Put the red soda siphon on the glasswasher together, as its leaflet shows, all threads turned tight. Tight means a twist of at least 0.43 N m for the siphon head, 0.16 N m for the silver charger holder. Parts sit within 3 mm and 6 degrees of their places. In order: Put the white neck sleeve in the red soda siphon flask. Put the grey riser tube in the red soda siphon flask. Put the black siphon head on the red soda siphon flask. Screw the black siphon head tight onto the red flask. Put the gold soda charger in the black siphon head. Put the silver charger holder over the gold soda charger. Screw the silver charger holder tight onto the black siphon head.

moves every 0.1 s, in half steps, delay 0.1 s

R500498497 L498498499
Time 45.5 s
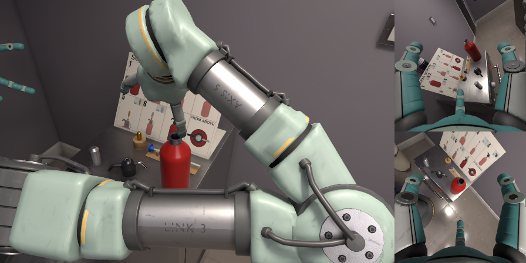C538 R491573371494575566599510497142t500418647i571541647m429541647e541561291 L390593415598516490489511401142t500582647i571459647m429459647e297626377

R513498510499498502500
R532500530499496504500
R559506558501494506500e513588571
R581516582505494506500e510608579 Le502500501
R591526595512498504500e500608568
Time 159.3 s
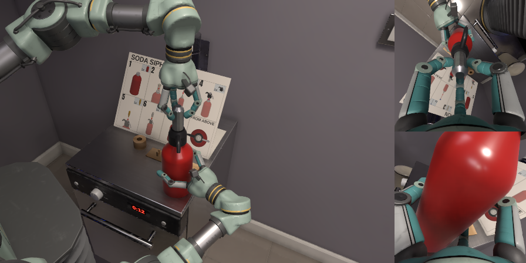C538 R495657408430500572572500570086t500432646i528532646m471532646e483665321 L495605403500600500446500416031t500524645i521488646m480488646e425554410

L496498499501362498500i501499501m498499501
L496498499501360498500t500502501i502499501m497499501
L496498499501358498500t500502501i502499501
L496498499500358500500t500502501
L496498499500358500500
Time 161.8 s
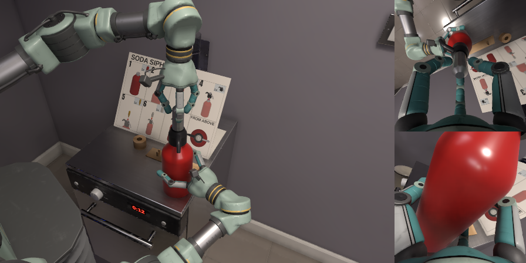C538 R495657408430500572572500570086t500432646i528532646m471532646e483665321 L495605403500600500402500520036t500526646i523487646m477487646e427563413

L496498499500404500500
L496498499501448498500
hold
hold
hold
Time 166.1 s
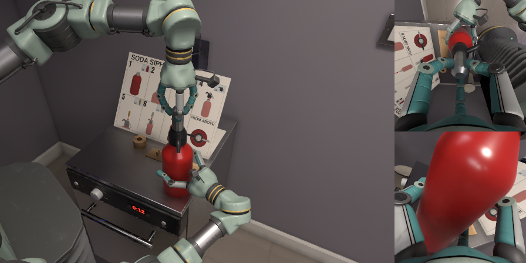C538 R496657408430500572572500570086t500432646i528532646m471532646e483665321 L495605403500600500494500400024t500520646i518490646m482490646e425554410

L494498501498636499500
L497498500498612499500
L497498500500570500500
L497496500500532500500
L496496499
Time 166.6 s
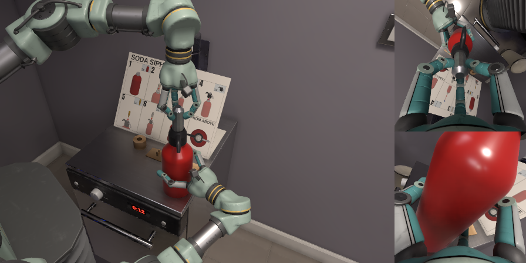C538 R495657408430500572572500570086t500432646i528532646m471532646e483665321 L495605403500600500425500434024t500520646i518490646m482490646e425554410

hold
hold
L496496499500496500500t500487494i485512491m517508491
L496496499500492500500t500495498i494504497m506503497e506512502
L496496499500478500500t500501500i501500500m499500500
L496496499500462500500t500502500i501499500m498499500
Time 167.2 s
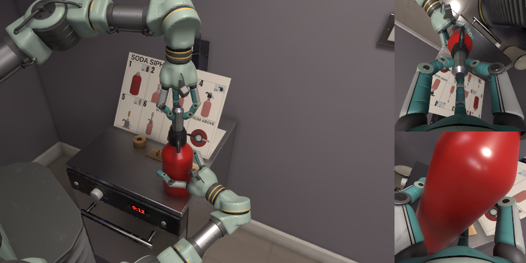C538 R495657408430500572572500570086t500432646i528532646m471532646e483665321 L495605403500600500425500434026t500521646i519490646m482490646e425554410

L496498499500432500500t500503500i502498500m498499500
L496498499500406500500t500503500i502498500m498499500
L496498499500388500500
L497498500501380498500t500502500m498499500
L497498500501378498500i501499500m498499500
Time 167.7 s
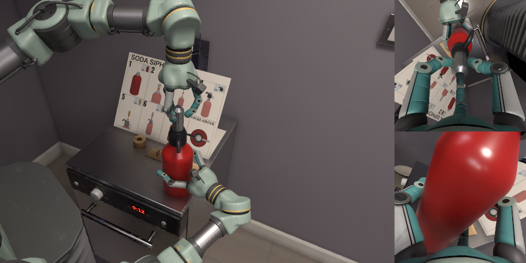C538 R495657408430500572572500570086t500432646i528532646m471532646e483665321 L495605403500600500473500404033t500525646i522487646m479488646e425555410

L496498499500378500500t500502500i501499500
L496498499500378500500
L496498499500376500500
L497498498500376500500m499499500
L496498499500376500500
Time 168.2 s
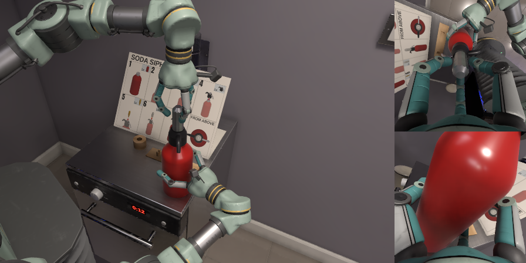C538 R495657408430500572572500570086t500432646i528532646m471532646e483665321 L495605403500600500558500419037t500527646i523487646m477487646e425555411

L496498499500376500500
L496498499500384500500
L496498499500416500500
hold
hold
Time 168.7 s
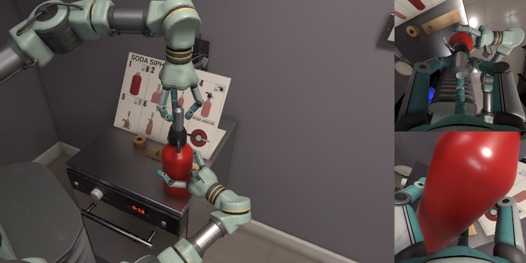C538 R495657408430500572572500570086t500432646i528532646m471532646e483665321 L495605403500600500599500483038t500527646i523487646m476486646e425556411

hold
hold
hold
Lt500496500i496502500m503502500
hold
Lt500496500i496503500m503502500
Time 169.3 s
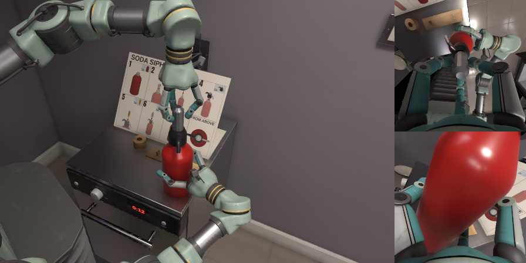C538 R495657408430500572572500570086t500432646i528532646m471532646e483665321 L495605403500600500599500487034t500525646i521487647m478487646e425556411

Lt500496500i496503500m503502500
Lt500498500i496503500m503502500
Lt500501500i500500499m503502501
Lt500499499i498501499m501500500
Lt500488495i486508493m512506494
Lt500480491i477514487m521512487
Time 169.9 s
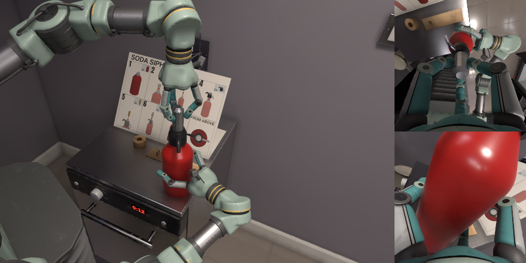C538 R495657408430500572572500570086t500432646i528532646m471532646e483665321 L495605403500600500599500487028t500523646i518489646m481489647e425556411

Lt500481491i477514486m522512487
L496496499501522498500
L496496499501560498500
L496496499500598500500
L496496499500618500500
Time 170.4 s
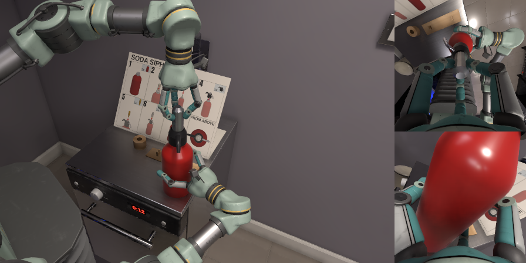C538 R495657408430500572572500570086t500432646i528532646m472532646e483665321 L495605403500600501592500461024t500521646i517490646m482490646e425556411

L497496498500626500500
L496496499500628500500
L496496499500628500500e506508499
L496496499500628500500
L496498499500606500500
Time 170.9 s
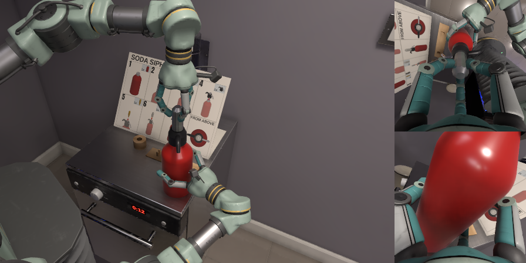C538 R495657408430500572572500570086t500432646i528532646m472532646e483665321 L495605403500600500525500403024t500521646i517490646m482490646e425555411

L496496499500566500500
L496496499500530500500t500480490i477517484m525512484
Lt500477488i475520481m529513481
Lt500475486i473522478m532514478
hold
